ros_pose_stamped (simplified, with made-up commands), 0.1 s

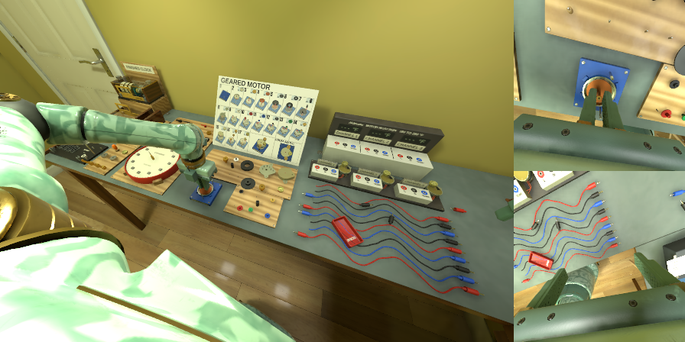R 519 -355 232, 0 0 -100, 0 -100 0, 110. L 377 386 38, 0 1 -100, 17 -98 -1, 11. Base. Camera 148 39 529, 58 33 -74, 49 -87 0
right_pose: {position: {x: 0.5188, y: -0.3554, z: 0.2323}, orientation: {x: -1.000, y: 0.000, z: 0.000, w: 0.000}}
right_gripper: {position: 0.1100}
left_pose: {position: {x: 0.3772, y: 0.3862, z: 0.0379}, orientation: {x: -0.996, y: -0.087, z: 0.000, w: 0.003}}
left_gripper: {position: 0.0114}
base: {forward: 0.0000, left: 0.0000, turn_left: 0.000}

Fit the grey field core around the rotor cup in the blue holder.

right_pose: {position: {x: 0.5187, y: -0.3554, z: 0.2322}, orientation: {x: -1.000, y: 0.000, z: 0.000, w: 0.000}}
left_pose: {position: {x: 0.3846, y: 0.3792, z: 0.0522}, orientation: {x: -0.996, y: -0.087, z: -0.001, w: 0.003}}
base: {forward: 0.0001, left: 0.0000, turn_left: 0.000}
